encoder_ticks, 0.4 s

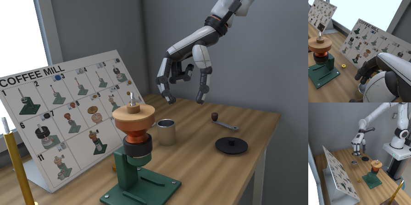R joints 13 15 116 45 51 -91, 586 46 942, -14 27 -95, 88 47 1, 54, tips 21 26 177, 34 102 178, 9 101 178, -14 58 93, -31 55 84. Torso joints 507. Base. Camera 230 577 1168, 62 -70 -35, -77 -64 -8
2198,2224,3372,2558,2626,1010,54,21,26,177,34,102,178,9,101,178,-14,58,93,-31,55,84,507,0,0,2048

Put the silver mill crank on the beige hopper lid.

2275,2305,3299,2484,2688,833,43,21,33,176,34,98,178,9,98,178,-14,58,94,-30,55,84,507,0,0,2048
